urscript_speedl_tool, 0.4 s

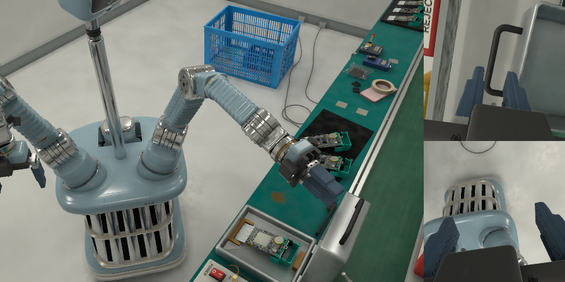R -464 724 596, 0 100 0, -98 0 -21, 94. L 257 609 481, 60 12 -79, -12 99 5, 26. Camera 894, 1 69 72, 100 -1 0

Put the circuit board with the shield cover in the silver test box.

speedl(in_tool([0.000, 0.000, 0.000, 0.00, 0.00, 0.00]), a=5) # right
rq_move(0) # right
speedl(in_tool([-0.001, -0.009, 0.003, 0.03, 0.03, 0.06]), a=5) # left
rq_move(185) # left
